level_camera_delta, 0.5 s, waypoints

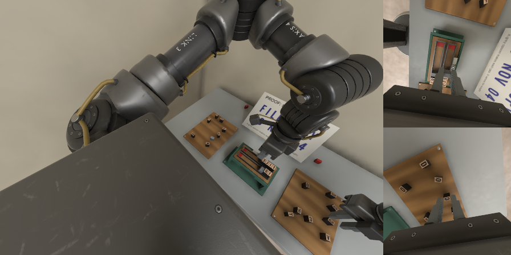R 461 491 1, 0 100 0, 58 0 -81, 21. L 251 416 192, 0 100 0, 72 0 69, 17. Base. Camera 550, 0 81 59, 100 0 0

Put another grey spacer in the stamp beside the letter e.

R498514501500500500506 L499521502499499499483
